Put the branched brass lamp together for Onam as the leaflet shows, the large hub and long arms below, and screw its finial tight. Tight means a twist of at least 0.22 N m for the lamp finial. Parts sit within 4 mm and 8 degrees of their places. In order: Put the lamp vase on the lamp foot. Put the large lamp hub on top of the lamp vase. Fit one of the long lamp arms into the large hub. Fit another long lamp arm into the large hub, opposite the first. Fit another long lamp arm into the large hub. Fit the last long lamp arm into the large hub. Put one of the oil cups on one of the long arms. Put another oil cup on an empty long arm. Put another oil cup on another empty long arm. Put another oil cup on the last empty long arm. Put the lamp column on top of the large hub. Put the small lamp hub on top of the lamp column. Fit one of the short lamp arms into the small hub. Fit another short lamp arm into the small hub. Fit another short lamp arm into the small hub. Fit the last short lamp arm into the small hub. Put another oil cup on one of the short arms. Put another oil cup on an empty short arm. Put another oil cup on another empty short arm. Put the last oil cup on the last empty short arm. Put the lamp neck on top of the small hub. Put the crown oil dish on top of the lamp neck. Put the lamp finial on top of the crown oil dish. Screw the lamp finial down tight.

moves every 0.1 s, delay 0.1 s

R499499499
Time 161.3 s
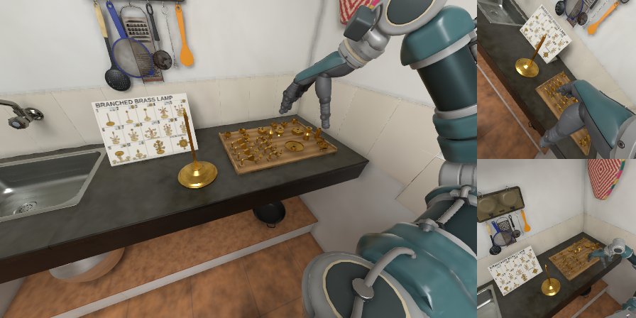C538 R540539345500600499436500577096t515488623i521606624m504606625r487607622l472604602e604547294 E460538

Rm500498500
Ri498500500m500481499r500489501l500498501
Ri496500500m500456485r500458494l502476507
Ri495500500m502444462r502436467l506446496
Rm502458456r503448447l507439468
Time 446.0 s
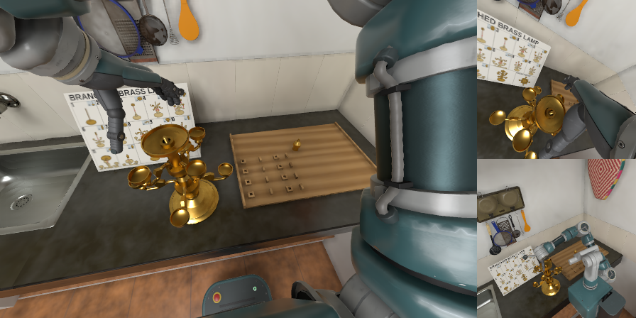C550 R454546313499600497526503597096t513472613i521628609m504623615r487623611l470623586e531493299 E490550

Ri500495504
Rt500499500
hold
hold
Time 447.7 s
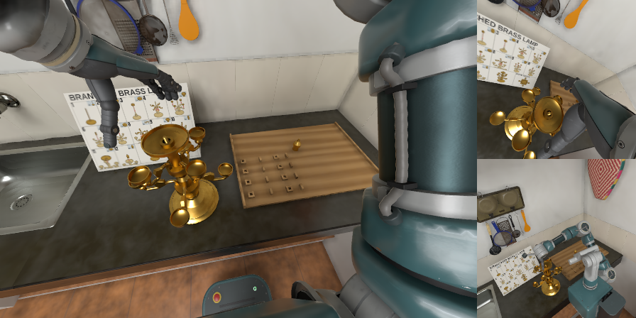C550 R454544313499600497526503597096t515473615i521620616m504622616r487618613l471618592e531492298 E490550

Rt500511505i502489505m501488506r503443453l507431467
Rm501493504r502477460l504459458
hold
Rr501499495l500501490
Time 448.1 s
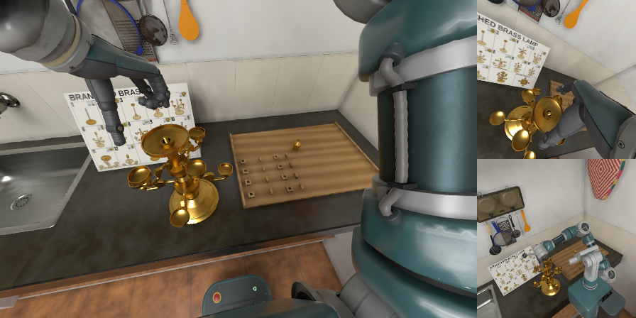C550 R454544313499600497526503597096t515487623i524602625m506607625r489540570l478538568e531492298 E490550

Rr501500498l501501495
Rl500501497
Rl501500497
hold
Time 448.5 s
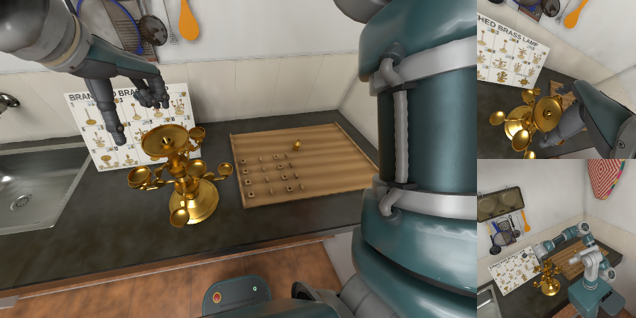C550 R454544313499600497526503597096t516487623i524601626m506606626r490540567l479539560e531492298 E490550

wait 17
R501493500501498500500t499509502i500499500m500496500
R506487502501496500500t499515502i500493500m500490500
R521486510500493500500t500516501i500492499m500489499
R537494519500490500500t500512500m500489500
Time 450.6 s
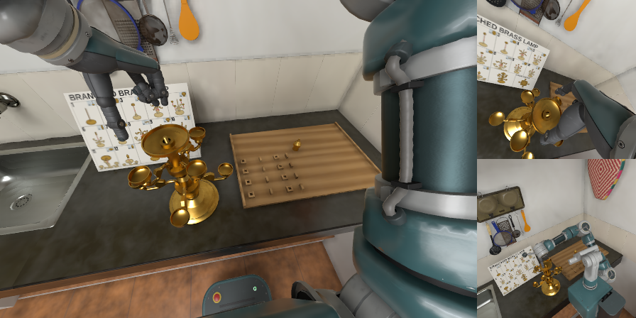C550 R456541314499600498522502597084t515498625i523596627m506600626r490540567l479539559e536492298 E490550

R549507528500487500500t500509500i500493499m500488500e561516512
R554518530500485500500t500505500i500495500m500489500
R554526529500484500500t500504500i500494500m500495500
R553530528500483500500i500495500m500496500
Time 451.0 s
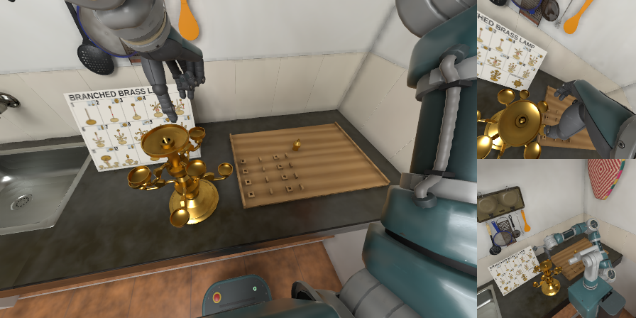C550 R473543324499600498507502600064t515509625i523588625m506587625r490540567l479539559e555497302 E490550

R551532528501483500500t500505500i500497500r500500499e567542498
R551532529501482500500t500501500i500498500m500498500e564543491
R551531528501482500500t500505500i500497500m500497500e560545485
R552531528500481500500t500498500i500499500m501500500e555546480
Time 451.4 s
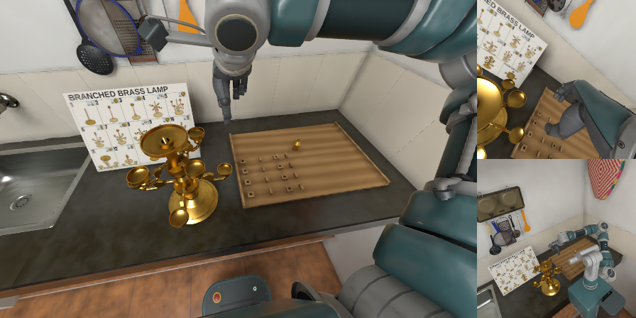C550 R497558338499600498479502598056t515512625i523584625m506583625r490540566l479539559e588519300 E490550

R552531529500481500500m500501500
R552531529501481500500m500501500
R551531529501481500500
R551531529501481500500
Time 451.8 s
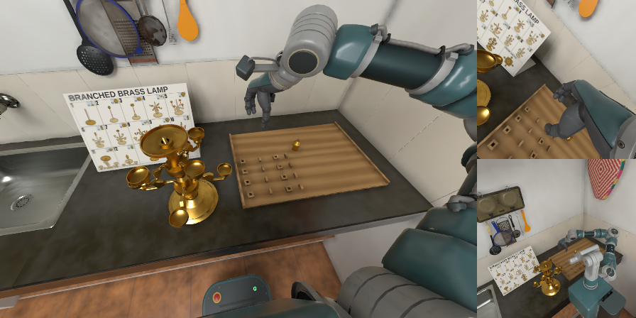C550 R516569349499600498457501590057t515511625i523583625m506583625r490540566l479539559e602532293 E490550

R552530529501482500500
R552531529501482500500
R551532528501482500500e509515489
R549533528501483500500e503510497
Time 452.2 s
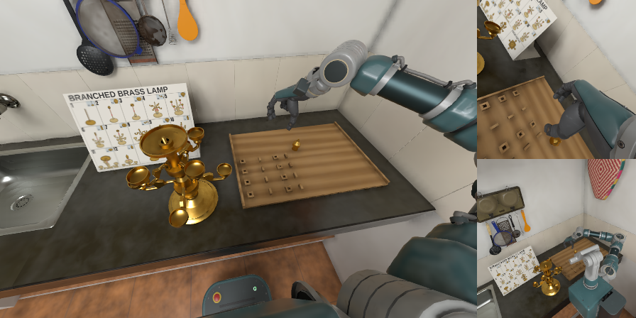C550 R537582361499600499435501576057t515510625i523583625m506583625r490540566l479539559e610544285 E490550

R545534525501485500500
R539535522501486500500
R531535517501488499500
R523533513501490499500
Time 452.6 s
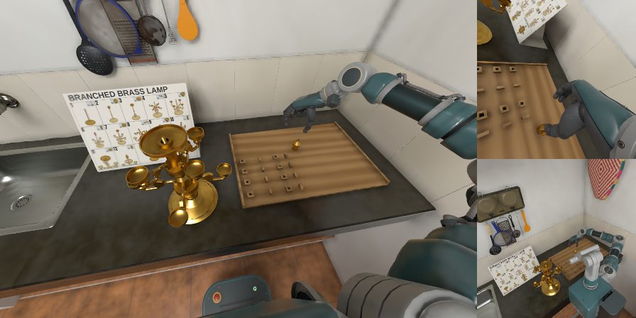C550 R556597372499600499421500561057t515510625i523583625m506583625r490540566l479539559e611548285 E490550

R514530508500492499500
R508525504500494500500
R503519500
R501513499
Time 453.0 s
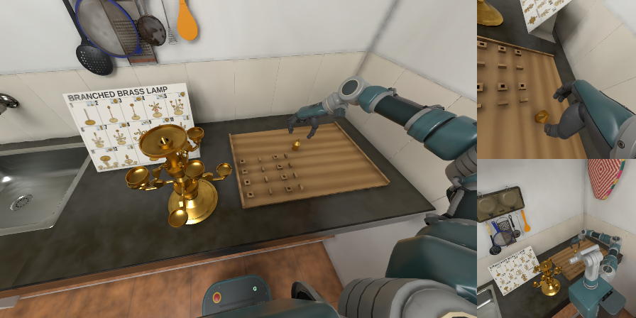C550 R564611376499600499414500550057t515510625i523583625m506583625r490540566l479539559e608553288 E490550

R499506499
R499502499
hold
hold
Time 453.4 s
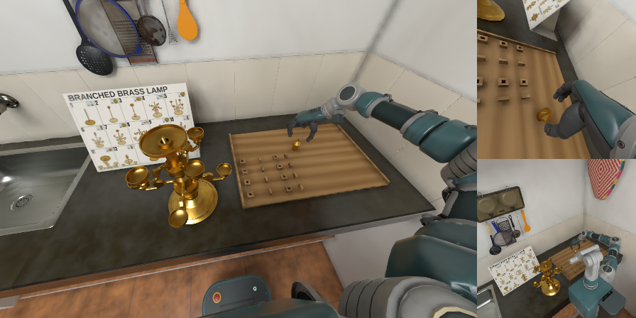C550 R564613376499600499414500550057t515510625i523583625m506583625r490540566l479539559e608553289 E490550

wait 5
R498508498t500505500i500495500m500495500
R497518498
R498525498i500495500m500495500
R499523499t500504500i500495500m500495500e497505504
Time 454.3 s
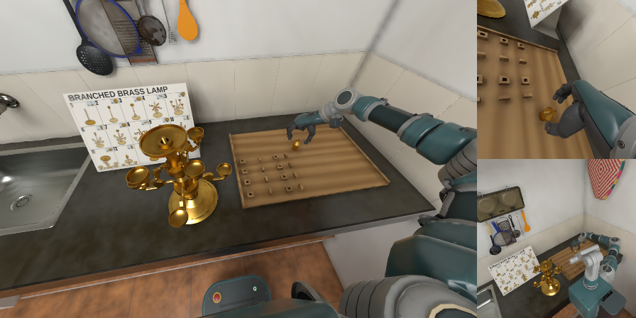C550 R564619376499600499414500550048t515515625i523578625m506578625r490540566l479539559e608555289 E490550

R500515499t500504500i500495500m500495500
Rt500504500i500495500m500495500
Rt500504500i500495500m500495500
Rt500505500i500495500m500495500
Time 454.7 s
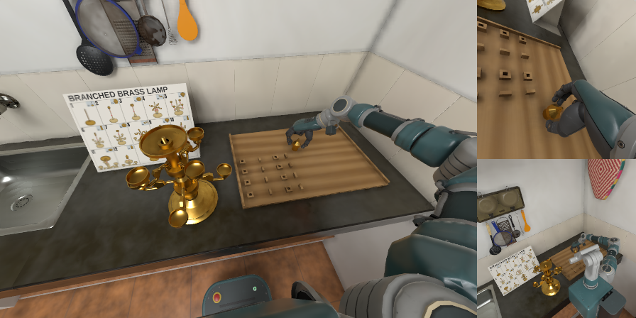C550 R564624376500600499414500550039t515519625i523573625m506573625r490540566l479539559e607556290 E490550

Rt500505500i500495500m500495500
Rt500505500i500495500m500495500
Rt500501500i500495500m500495500
Ri500495500m500495500
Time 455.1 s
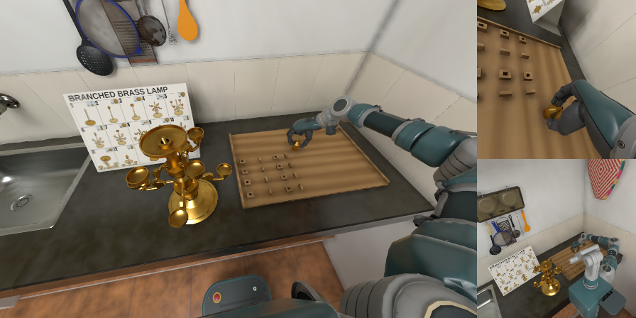C550 R564624376500600499414500550029t515523625i524567626m506567626r490540566l479539559e607556290 E490550

Rt500506499i500498499m500498499
R499499498t501515497i499496499m500496498r500501498l500500498
Rt502522494i499494497m500493496r500500497
Ri499492498l501500497
Rt501520494i499490497m499490496r500500497
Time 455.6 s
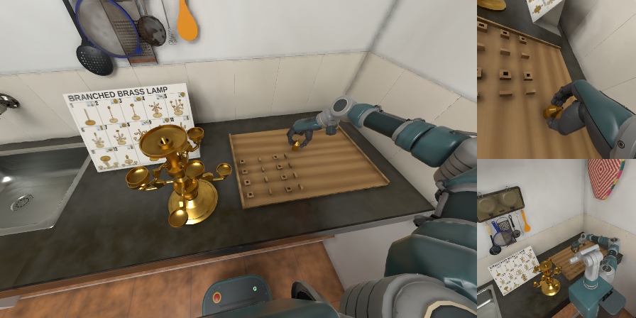C550 R564624376500600499414500550026t516525624i524566625m507567625r491540563l479539557e607556290 E490550

Rt501519495r500500497l501501498
Rl500500498
R499494499r499500497l500500498
R499487499
R497472498501496500500r500501497l500501498
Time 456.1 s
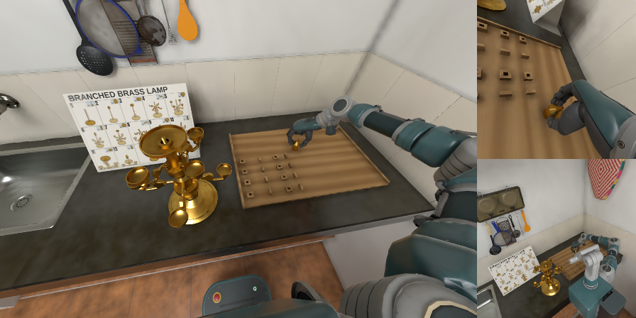C550 R564623376500600499414500550026t515525624i524566625m506566625r490540560l479540554e607555289 E490550

R494455496500489500500
R488441492500482500500
R479435487500478500500r499501498l500501498e492483510
R470437481500476500500e490480512
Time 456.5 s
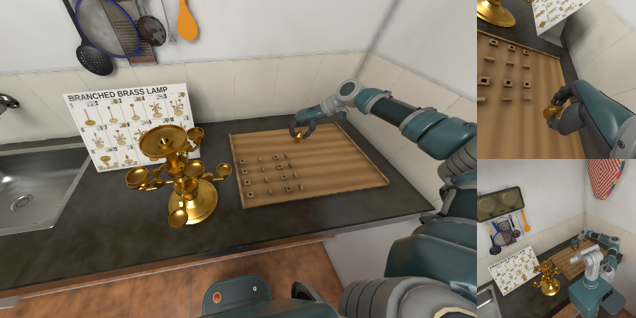C550 R562608375499600499408500538026t515525624i524566625m506566625r491541558l479541553e607552290 E490550

R461443477500474499500e487480514
R454451472499473500500r500502499
R448458469499471500500
R446463467499471500500
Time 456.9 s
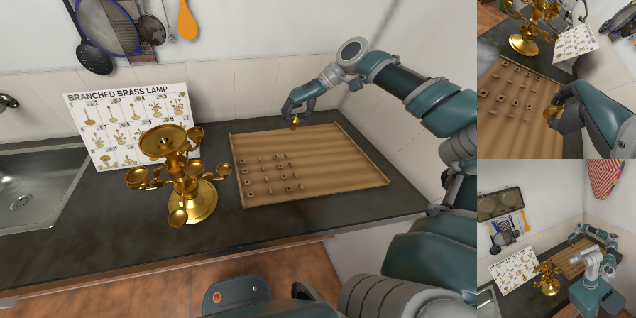C550 R548584366499600500400499504026t515525624i524566625m506566625r490542556l478541551e603544295 E490550

R444466466499470500500e476486521
R443468466500470500500e472485523
R443469466500470500500e467483524
R443469466499470500500e462485525
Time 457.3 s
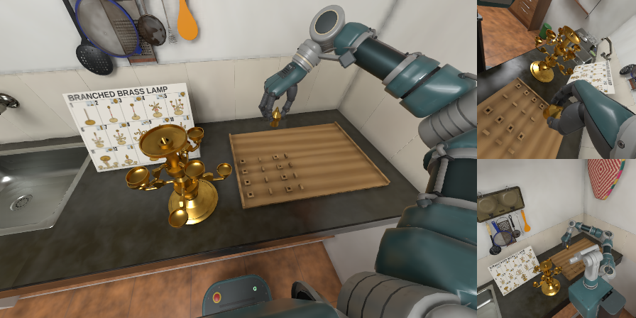C550 R523569352500600499409499458026t515525624i524566625m506566625r490543556l478541551e590537305 E490550

R444469466499470500500e457482524
R444469466499471500500e453483523
R444469466500472500500e449482520
R443469466500472501500e444483518
